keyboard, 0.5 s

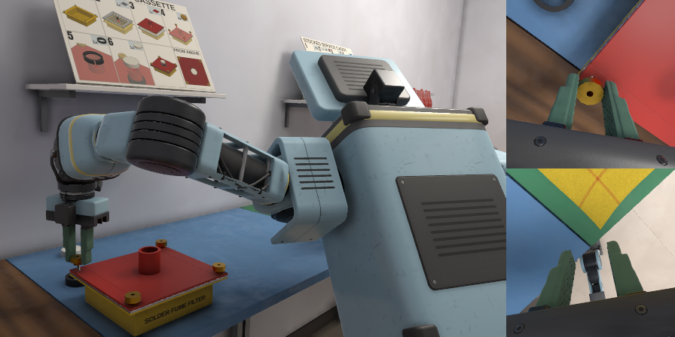R 400 320 1270, 1 100 0, 97 -1 26, 35. L -336 312 796, -1 100 -1, 96 0 -28, 26. Base. Camera 410, 1 15 99, 100 -4 0

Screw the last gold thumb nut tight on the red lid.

L> d1 f1 x6
